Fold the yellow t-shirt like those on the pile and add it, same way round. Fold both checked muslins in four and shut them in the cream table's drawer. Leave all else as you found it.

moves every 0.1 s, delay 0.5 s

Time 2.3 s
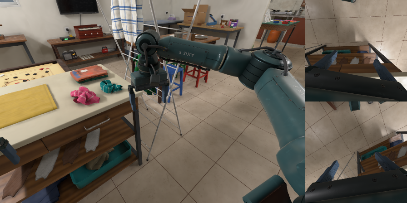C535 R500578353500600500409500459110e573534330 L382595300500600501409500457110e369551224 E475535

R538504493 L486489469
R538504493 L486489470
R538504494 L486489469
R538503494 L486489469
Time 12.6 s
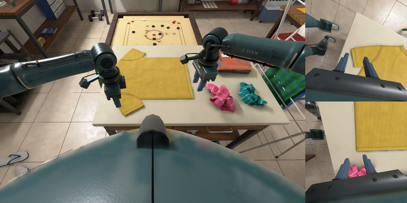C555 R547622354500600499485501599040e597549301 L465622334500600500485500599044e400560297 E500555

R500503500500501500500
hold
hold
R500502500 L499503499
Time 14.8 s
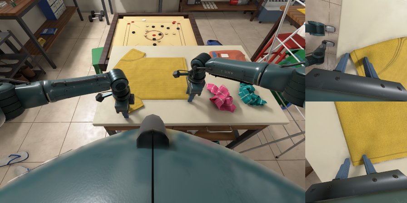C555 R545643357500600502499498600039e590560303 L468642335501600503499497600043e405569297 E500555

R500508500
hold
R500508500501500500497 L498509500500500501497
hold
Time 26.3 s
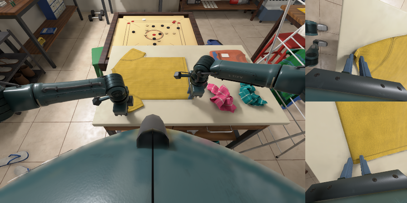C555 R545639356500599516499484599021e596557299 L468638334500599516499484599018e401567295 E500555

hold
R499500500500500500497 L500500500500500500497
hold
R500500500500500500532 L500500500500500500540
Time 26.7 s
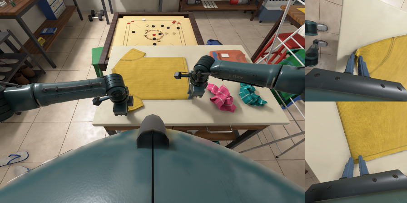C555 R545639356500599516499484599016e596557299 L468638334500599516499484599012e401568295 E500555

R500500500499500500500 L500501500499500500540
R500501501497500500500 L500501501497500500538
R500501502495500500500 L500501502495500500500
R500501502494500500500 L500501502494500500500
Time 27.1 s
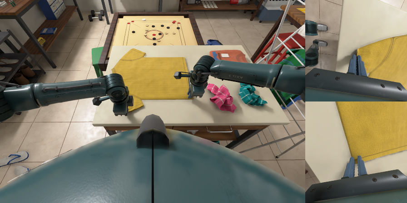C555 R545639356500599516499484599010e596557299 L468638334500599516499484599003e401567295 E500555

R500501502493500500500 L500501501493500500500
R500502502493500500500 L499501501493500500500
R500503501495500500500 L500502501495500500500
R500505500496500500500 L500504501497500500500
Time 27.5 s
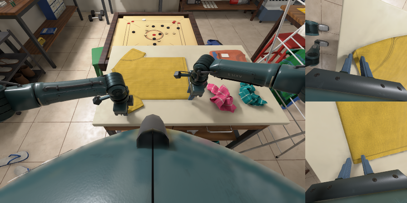C555 R545639356500599511499489599039e595558300 L468638334500599511499489599033e402567295 E500555

R500506500 L500506500498500500500
R500508500 L499508500
R500507500 L500507500
R500505501 L500505500
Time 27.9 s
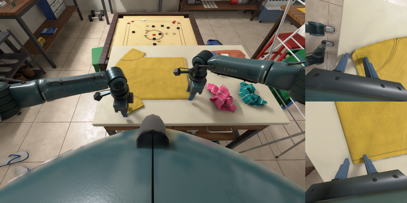C555 R545640357500600502499498600042e591558302 L468639334500600502499498600044e404567297 E500555

R500504500
hold
hold
R500504500500500500496 L500504500499500501496
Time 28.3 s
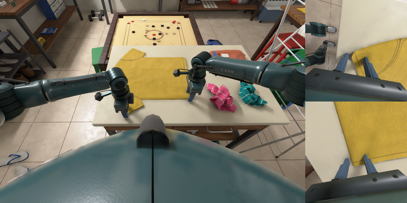C555 R545642357500600500499500600042e589560303 L468641335500600500499500600044e405568297 E500555

hold
L500504499499500500496
R501503499499500499496
L499504498499501500496
R500504499499500500496
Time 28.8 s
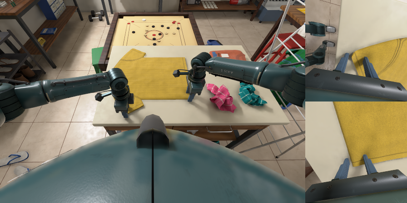C555 R545642357500600501499499600042e589560303 L468641335500600501499499600044e406569297 E500555

L500504498499500500496
R500503498499500500496
L499504498499500500496
R501504499499499500496
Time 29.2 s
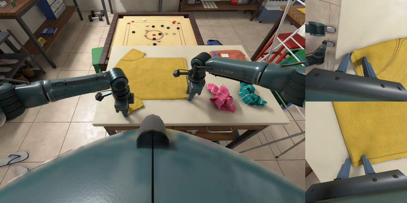C555 R545642357500600501499499600034e589560303 L468641335500600501499499600034e405569297 E500555

L499504498499500501496
R501504498499500500496
L500504499499500500496
R500504499499500500496
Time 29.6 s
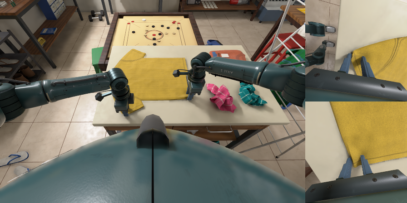C555 R545642357500600501499499600027e589560303 L468641335500600501499499600026e405569297 E500555

L499504498499500500496
R501504498499500499496
L500504499499500500496
R500504498499500500497
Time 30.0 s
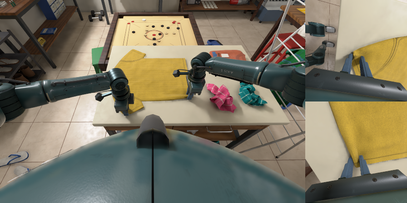C555 R545642357500600501499499600019e589560303 L468641335500600501499499600019e405569297 E500555

R500504499 L499504499499500501497
R501504499499500500497
L499504499499500500497
R500504499499500500497
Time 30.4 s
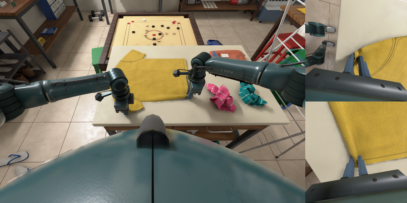C555 R545642357500600501499499600012e589560303 L468641335500600501500499600012e405569297 E500555

L499504499499499500497
hold
hold
L499504499500500501506
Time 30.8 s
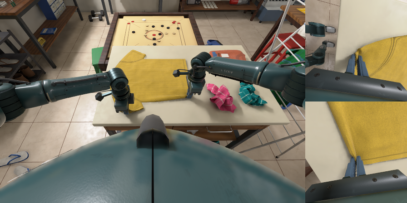C555 R545642357500600501499499600004e589560303 L468641335500600501500499600005e405569297 E500555

R500504498499500500506
hold
L499504499499500500500
hold
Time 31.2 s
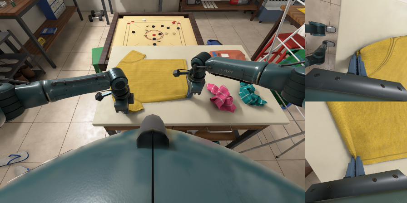C555 R545642357500600500499500600003e588560303 L468641335500600500499500600003e405569297 E500555

hold
R501500496500500500490 L499500496499500500490
R501496493 L499496492
R501493489 L500493488
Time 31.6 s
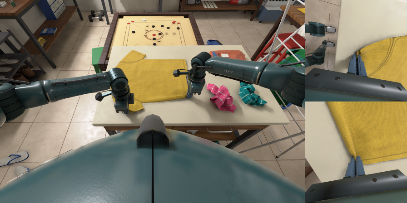C555 R545642357500600500499500600004e588560303 L468641335500600501499499600003e405569297 E500555

R500492484 L500492485
R500495481 L500494482
R500498480 L500498480
R501499479 L500500479
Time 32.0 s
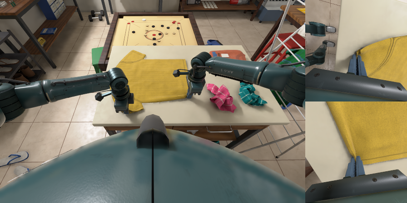C555 R545642356500600500499500600003e590559302 L468641334500600500499500600002e404568296 E500555

R500499479 L500500478
R500499479 L500499479
R501500479 L500499480
R501500480 L500499480e495499497
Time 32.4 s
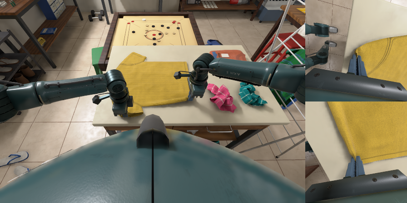C555 R545639349500600501499499600003e596558299 L468638327500600500499500600002e401568294 E500555

R500499479 L500499479
R500499479 L501499479
R500499480 L501499479
R500499479 L500499479
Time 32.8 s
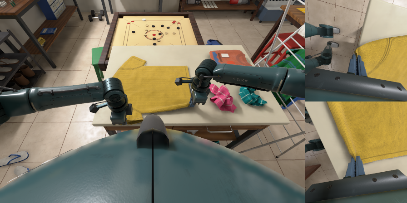C555 R545639339500600501499499600003e601557296 L468638317500600500499500600002e398569291 E500555

R500500480 L500499480
R501500484 L500500484
R500500489 L500500489
R500500495 L500500495
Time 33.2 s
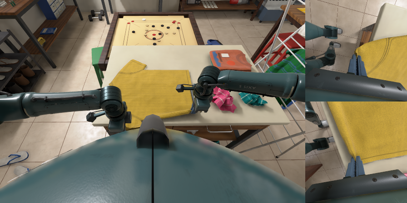C555 R545638330500600501499499600003e605557292 L468637308500600500499500600002e396569290 E500555

R500500499499500499500
L500500500
R500500500500500500500
hold
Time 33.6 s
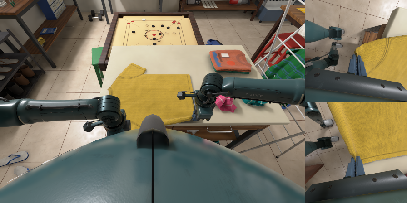C555 R545638323499600500499500600003e608557290 L468637300500600500499500600002e395570288 E500555

L500499500
R500498501 L500493502
R500496501 L500487504
R500494502499500500500 L500480506
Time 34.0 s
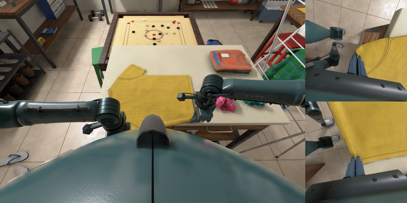C555 R545638322500600500499500600003e608557290 L468637299500600500499500600002e395570288 E500555

R500493502498500500500 L500476508
R500493503496500500500 L500475512498500501500
R500492505494500500500e495493507 L500477515497500501500
R500493506493500500500 L500479518497500500500
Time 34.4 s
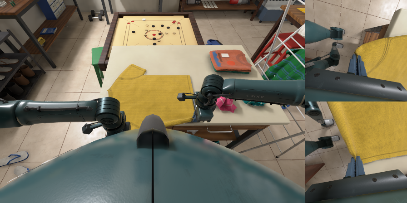C555 R545637322500600500499500600003e608557290 L468635300500600500499500600002e394569288 E500555

R500494506493500500500 L500481520497500500500
R500494507493500500500 L500484522497500500500
R500495508493500500500 L500486524498500500500
R500496507493500499500 L499489526498500500500
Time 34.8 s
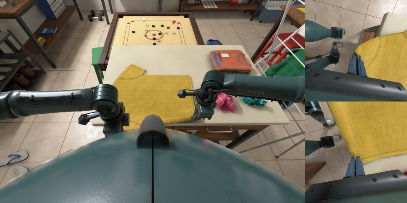C555 R545634323500600495499505600003e607555292 L468624304500600498499502600002e395564292 E500555

R500497507493500499500 L500491526498500500500
R500498508493499500500 L500493527498500500500
R500498509493500500500 L500495527498500500500
R500499509493500500500 L500498527498500500500
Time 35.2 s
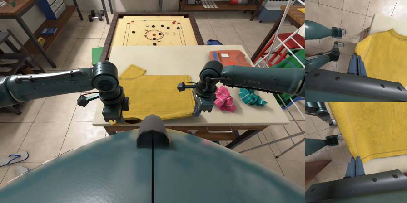C555 R545632326500599484499516599003e604554295 L468616314500600494499506600002e397560295 E500555

R500500508494500500500 L500501527498500500500e512495509
R500502508494500500500 L500503528498500500500e514495510
R500502508493500500500 L500505527498500500500
R500503508493500500500 L499508527497500500500
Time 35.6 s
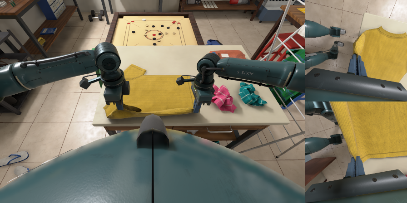C555 R545630330500596474499526596003e599554298 L468613326500600490499510600002e401558299 E500555

R500503508493500500500 L499510526
R500504508493500499500 L500512525498500500500
R500505507494500499500 L500514523498500500500
R500506506493500500500 L500517521498500500500
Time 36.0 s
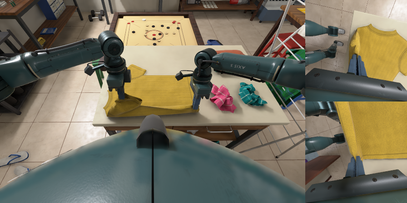C555 R545631333500593464499536593003e593556302 L468613338500599486499514599002e407557303 E500555

R500507506493500500500 L500520520498500500500
R499508506493500500500 L500522517497500500500
R500508504493499500500 L500524514497500500500
R500509503492499500500 L500525511498500500500
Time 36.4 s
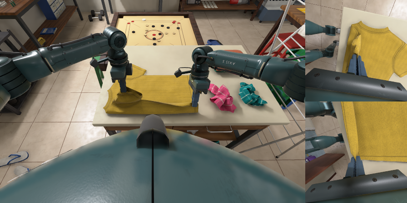C555 R545632337501589454499546589003e585558305 L467618349500598482499518598002e416558306 E500555

R500509503492500499500 L500525508498500500500
R500507502494500499500 L499521505498500500500
R500505500497500500500 L499514503
R501502500499500500500 L500506502
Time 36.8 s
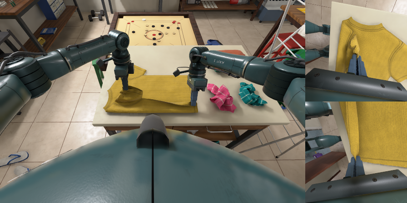C555 R545635339500583445499555583003e574562307 L467627357500597478499522597002e427561309 E500555

hold
R500500500
hold
hold
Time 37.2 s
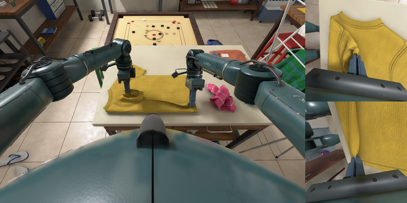C555 R545638340501577436499564577003e559565308 L467637360500597474499526597002e438564309 E500555

R500500500499500500521 L500500500499500500521
hold
R500500500500500500500
L500500500
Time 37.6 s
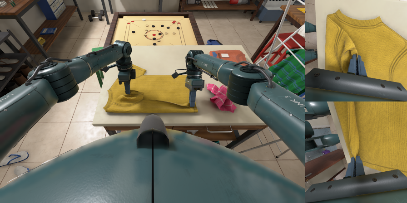C555 R545639340501577436499564577003e558565308 L467638361500597475499525597002e438564309 E500555

hold
hold
hold
hold
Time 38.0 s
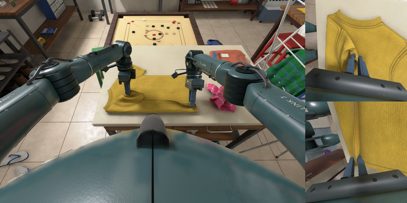C555 R545639340501576435499565576020e556566308 L467638361500597474499526597020e439564309 E500555

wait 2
R500499504 L500497503
R500497504e466501498 L500493506
R499497501e476501498 L500489508
Re492500499 L500487508
L500491505
